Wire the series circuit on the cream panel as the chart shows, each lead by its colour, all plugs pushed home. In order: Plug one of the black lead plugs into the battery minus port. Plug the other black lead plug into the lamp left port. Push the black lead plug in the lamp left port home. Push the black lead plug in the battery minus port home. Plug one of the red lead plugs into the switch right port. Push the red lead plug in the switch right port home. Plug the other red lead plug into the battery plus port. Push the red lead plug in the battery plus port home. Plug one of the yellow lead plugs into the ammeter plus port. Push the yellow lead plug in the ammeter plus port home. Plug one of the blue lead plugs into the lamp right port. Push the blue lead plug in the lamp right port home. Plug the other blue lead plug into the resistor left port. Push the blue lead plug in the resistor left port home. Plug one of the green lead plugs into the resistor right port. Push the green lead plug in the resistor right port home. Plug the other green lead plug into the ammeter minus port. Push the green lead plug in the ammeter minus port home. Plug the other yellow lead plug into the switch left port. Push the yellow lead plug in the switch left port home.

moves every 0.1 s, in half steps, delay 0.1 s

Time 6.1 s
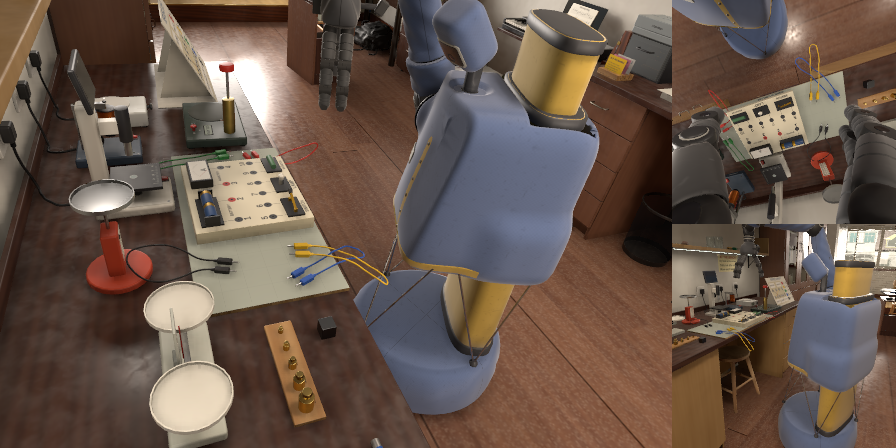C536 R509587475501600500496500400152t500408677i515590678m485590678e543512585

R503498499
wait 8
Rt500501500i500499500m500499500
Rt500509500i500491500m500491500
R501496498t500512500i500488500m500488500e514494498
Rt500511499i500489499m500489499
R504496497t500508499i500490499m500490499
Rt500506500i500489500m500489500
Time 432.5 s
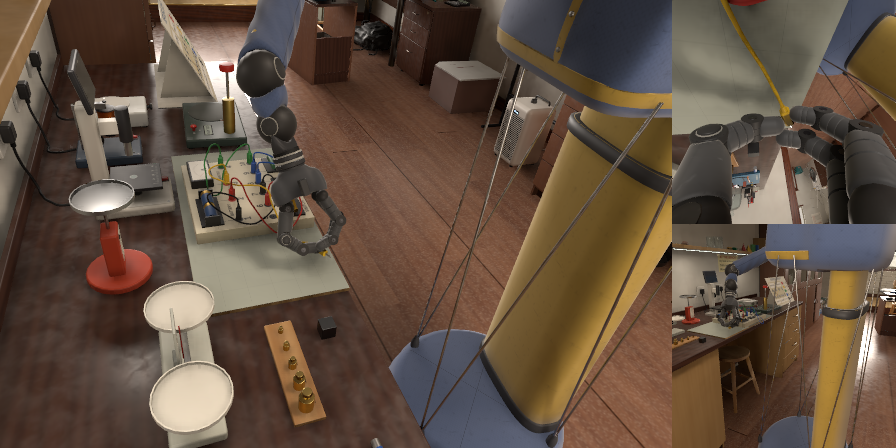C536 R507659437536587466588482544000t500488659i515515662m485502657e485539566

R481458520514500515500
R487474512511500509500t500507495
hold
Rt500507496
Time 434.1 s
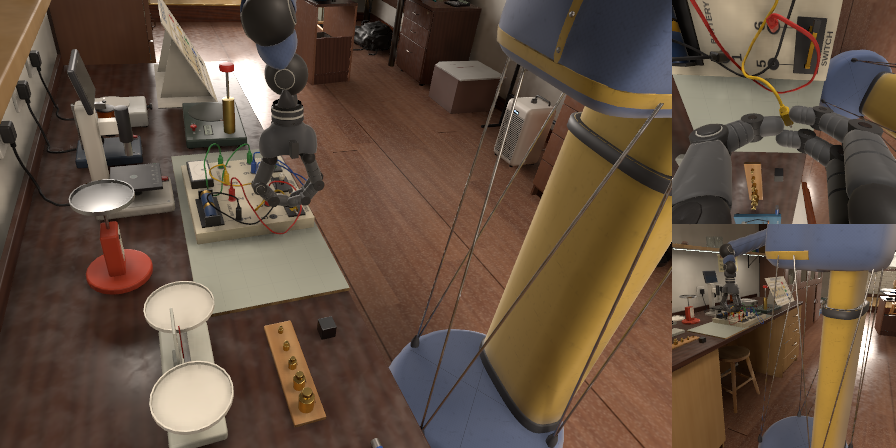C536 R490647454506600494594496533000t500488659i515515662m485501657e477521560

R496544501
R504542493t500508495i500487493m500499499
R506534490t500508495m500500499
R509528489i500488494
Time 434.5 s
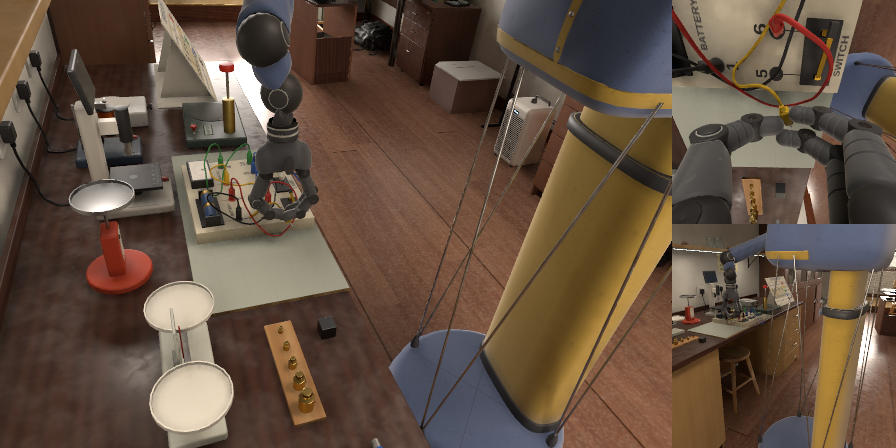C536 R489656454506600494594496533000t500488659i515515662m485501657e478527558

R511526489e501514489
R512526490
R509524489
R508518492
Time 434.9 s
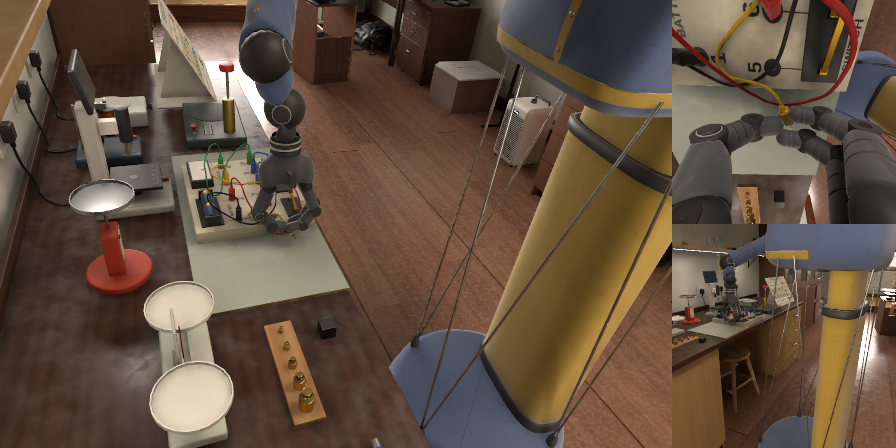C536 R491662452506600494594496533000t500488659i515515662m485502657e478530555

R505512495
R503510497
R503510497
hold
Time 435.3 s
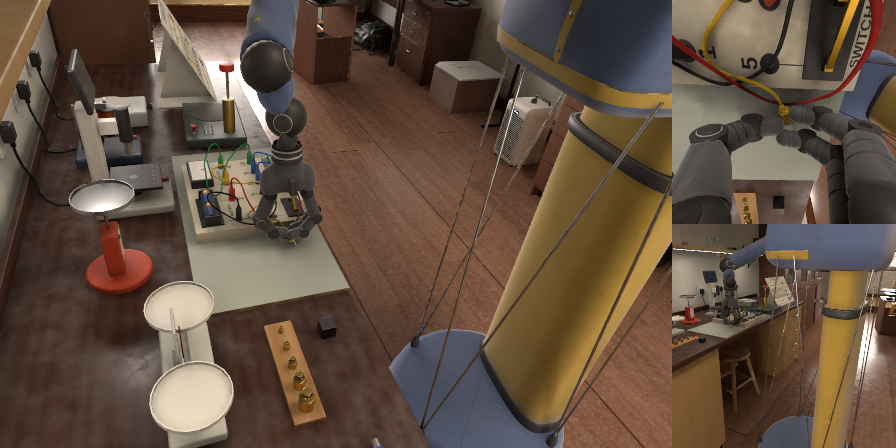C536 R492665451506600494594497533000t500488659i515515662m485502657e478532554

Ri500489495m500499500
hold
hold
Rt500507495i500490495m500501500
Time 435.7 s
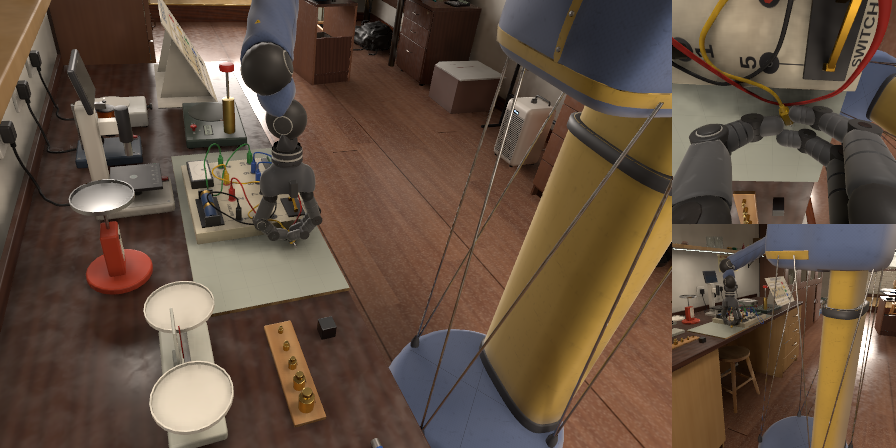C536 R492666451506600494594497533000t500488659i515515662m485502657e478532554

Rt500501497i500495496m500507501
Rt500494500i500501498m500514503
Rt500493500i500503499m500515503
Rt500493501i500505500
